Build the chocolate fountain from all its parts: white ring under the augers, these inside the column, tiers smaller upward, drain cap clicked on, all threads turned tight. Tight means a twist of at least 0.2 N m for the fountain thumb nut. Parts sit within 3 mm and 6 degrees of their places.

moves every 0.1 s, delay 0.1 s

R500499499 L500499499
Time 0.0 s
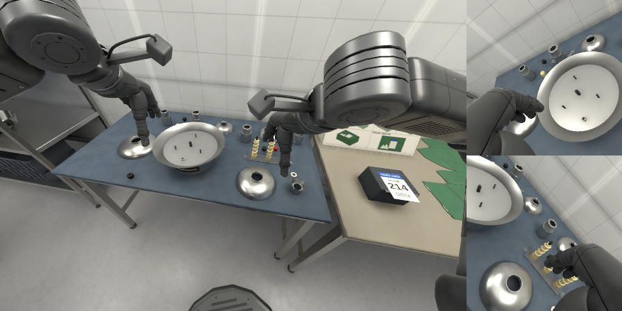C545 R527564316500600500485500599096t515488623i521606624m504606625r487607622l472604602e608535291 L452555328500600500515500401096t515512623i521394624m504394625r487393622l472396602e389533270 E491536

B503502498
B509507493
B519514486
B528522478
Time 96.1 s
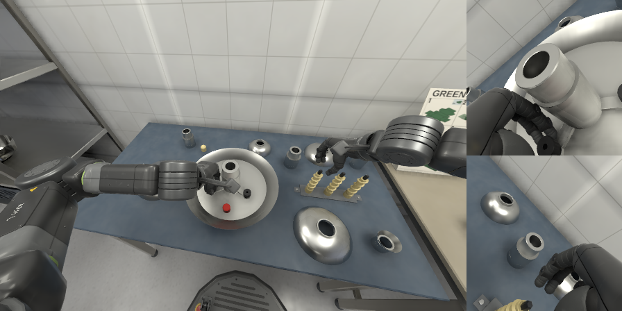C548 R571598325500600500492500600034t515522625i524571625m507571625r490540566l479539559e628537245 L481611315500600500482500402016t515470625i524440626m505438625r490457556l478458551e398575298 E510539

L500499499
Lt501490497
L500499500
hold
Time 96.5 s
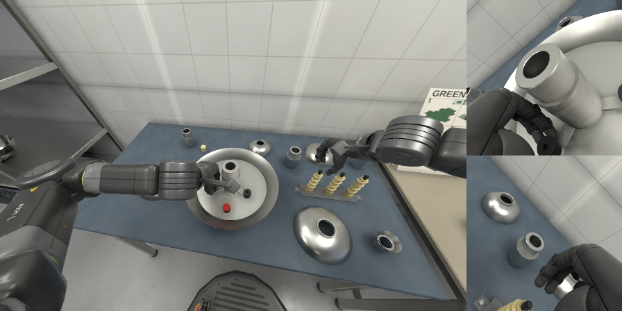C548 R571598325500600500492500600034t515522625i524571625m507571625r490540566l479539559e628537245 L481611315500600500482500402017t515470624i525440626m506437625r490457556l478458551e398575298 E510539

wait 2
Lt501493499i499503499m500503499
L499498499t500498500i500501500m500501500
Lt500501500i500499500m500499500
L500498499500498500500t500501500i500498500m500498500
L500499499500487500500t500502500i500498500m500498500
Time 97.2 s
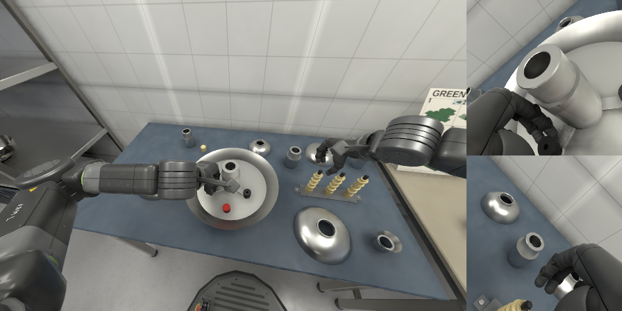C548 R571598325500600500492500600034t515522625i524571625m507571625r490540566l479539559e628537245 L481611315500600500482500402019t515472625i525439626m506436625r490457556l478458551e398575298 E510539

L500500499500474500500t500502500i500497500m500497500e528503517
L500501499500464500500t500506499i500491499m500494500r500501502l500501502e537491524
L501500499500460500500t500504500i499490499m500495500r500503503l500501504e539463530
L500498499500463501500t500502500i499494499m500497500r500502506l500501503e536448527
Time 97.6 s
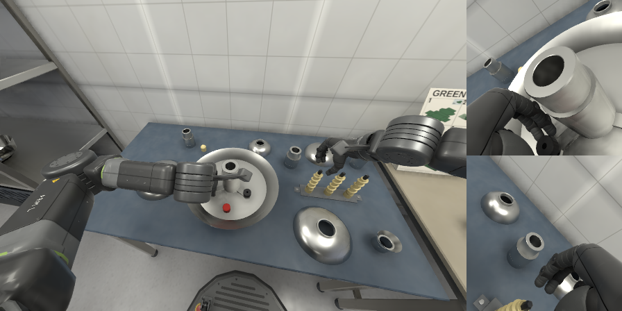C548 R571598325500600500492500600034t515522625i524571625m507571625r490540566l479539559e628537245 L481611315500600500519500402029t514476624i525433626m506431625r490458557l478459552e407574303 E510539

L499497500500468501500i499499500r500501504l501501505e530450520
L496498503500479500500e516467509
L492499507r500500502l501501504e500480501
L486499506r500500502l500500502e488484495
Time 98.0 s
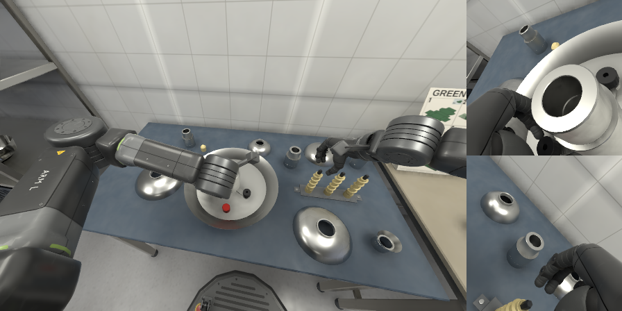C548 R571598325500600500492500600034t515522625i524571625m507571625r490540566l479539559e628537245 L480611316500600500554500416032t514477625i524430625m506430625r490460562l479460557e418557311 E510539

L481499502r500500502e482483493
L479499504t499496499r500500502l500500501e481481491
L483500510t499492499r500500502e485482492
L493499515t500491499r500500502e495481496
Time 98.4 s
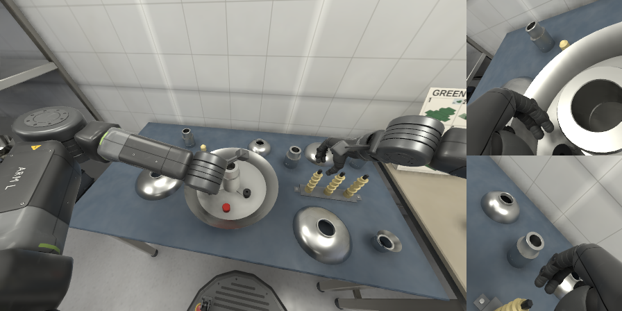C548 R571598325500600500492500600034t515522625i524571625m507571625r490540566l479539559e628537245 L474611318500600500555500416037t514482625i524430626m506430625r490460565l478461559e412550309 E510539

L504500517500500500500t502492499e507482502
L515499513t503495499e518487506
L522498505e524494508
L522499495t505502500e525495508
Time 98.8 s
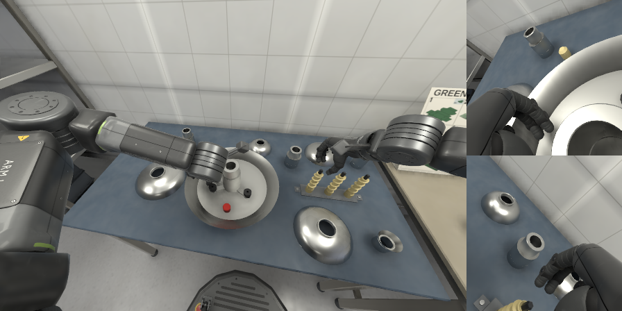C548 R571598325500600500492500600034t515522625i524571625m507571625r490540566l479539559e628537245 L476611324500600500555500416025t512470623i524430626m506430625r490460566l478461560e413543309 E510539

L517501487t504505501e523491507
L505500483t502507501e511491503
L494499482t500507502e499494499
L483499487t499506501
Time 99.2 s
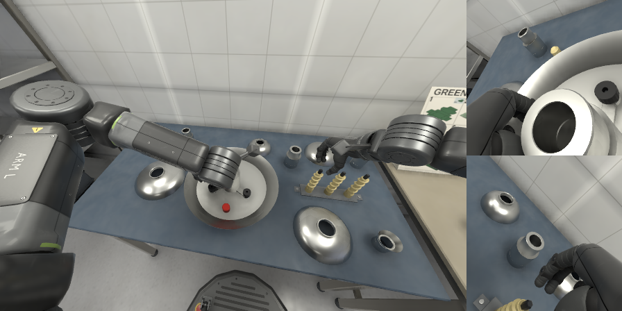C548 R570598325500600500492500600034t515522625i524571625m507571625r490540566l479539559e628537245 L481611319500600500555500416028t519473623i524430626m506430625r490460566l478461560e421539311 E510539

L477500492t495505501
L477500501t492501500
L482500510t491495500
L493499516t495492499
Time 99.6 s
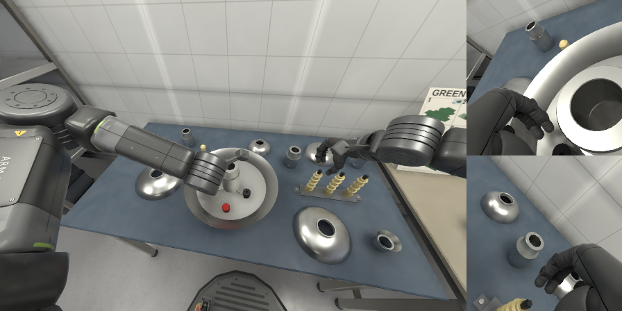C548 R571598325500600500492500600034t515522625i524571625m507571625r490540566l479539559e628537245 L474611318500600500555500416040t516484625i524430626m506430625r490460566l478461560e415539309 E510539

L504499518t498491499
L515499513t501493499
L522499505e524497508
L523499496t508499501e525497508
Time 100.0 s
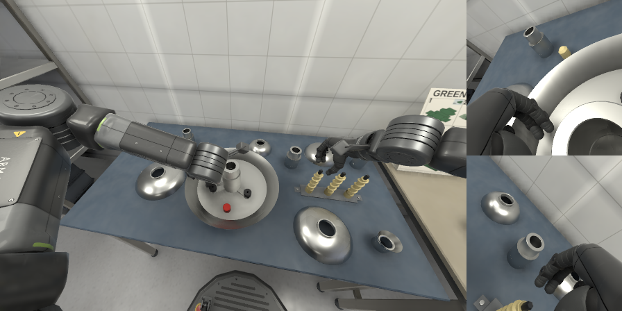C548 R571598325500600500492500600034t515522625i524571625m507571625r490540566l479539559e628537245 L476611324500600500555500416026t508471623i524430626m506430625r490460566l478461560e414540309 E510539

L518500488t508506502e520501507
L506501482t506510502e508505504
L494501481t502511502e498503500
L484499486t499510501e487500496
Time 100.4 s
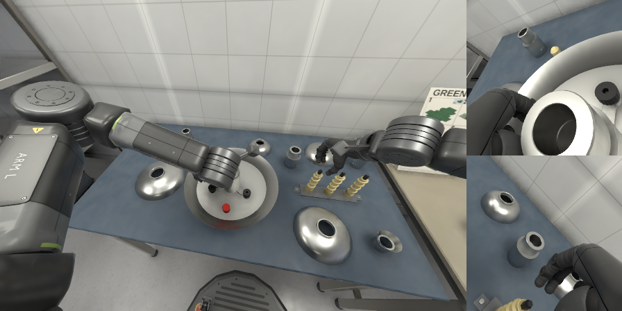C548 R571598325500600500492500600034t515522625i524571625m507571625r490540566l479539559e628537245 L481611320500600500555500416027t520471624i524430626m506430625r490460566l478461560e421539311 E510539

L477500492t496507501e480499493
L477501500t492502500
L482500509t491496499
L492500515t494491499
